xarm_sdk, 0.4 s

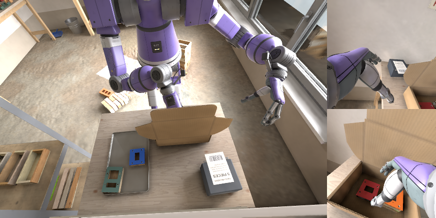R 388 97 115, 0 32 -95, 100 0 0, 82, tips 15 -2 124, 24 95 126, 6 95 125, -10 40 66. L 435 364 190, 24 -66 -71, -96 -26 -9, 96, tips 15 12 123, 21 -106 124, 4 -106 125, -13 -107 122. Base. Camera 743 50 690, -58 -6 -81, 4 99 -10
right.set_servo_cartesian([387.6, 96.9, 115.5, 179.9, -18.5, 90.3])
right.set_gripper_position(723)
right.move_thumb(14.8, -1.5, 124.2)
right.move_index(23.8, 95.2, 125.7)
right.move_middle(5.9, 95.0, 125.3)
right.move_ring(-10.2, 40.3, 65.5)
left.set_servo_cartesian([435.5, 364.4, 190.1, -173.0, -44.3, -79.8])
left.set_gripper_position(850)
left.move_thumb(15.0, 12.0, 123.1)
left.move_index(21.1, -105.7, 124.2)
left.move_middle(4.0, -106.2, 125.3)
left.move_ring(-12.5, -106.8, 121.6)
base.move(0.0, 0.0, 0.0)

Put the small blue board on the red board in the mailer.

right.set_servo_cartesian([367.6, 1.1, 116.0, 180.2, -20.0, 90.7])
right.set_gripper_position(721)
right.move_index(23.7, 95.4, 125.7)
right.move_middle(6.3, 94.3, 125.3)
right.move_ring(-10.2, 40.3, 65.6)
left.set_servo_cartesian([435.2, 363.6, 190.9, -173.0, -44.3, -79.8])
base.move(-0.1, 0.0, 0.0)
